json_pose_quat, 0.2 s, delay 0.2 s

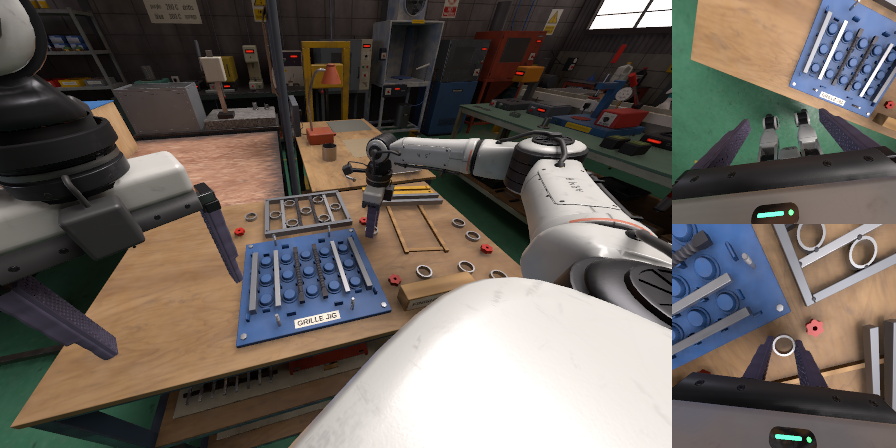R 449 -510 878, 0 0 -100, 44 -90 0, 39. L 372 -22 1093, 0 0 -100, 0 -100 0, 128. Base. Head -43 39. Camera 132 -59 1338, 57 -53 -63, -68 -73 0
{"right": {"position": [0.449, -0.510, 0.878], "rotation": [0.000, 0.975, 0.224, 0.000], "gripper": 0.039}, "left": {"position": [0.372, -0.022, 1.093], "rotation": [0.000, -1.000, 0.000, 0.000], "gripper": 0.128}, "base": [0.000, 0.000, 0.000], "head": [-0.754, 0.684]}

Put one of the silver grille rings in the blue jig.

{"right": {"position": [0.457, -0.471, 0.938], "rotation": [-0.007, 0.950, 0.313, 0.019], "gripper": 0.000}}
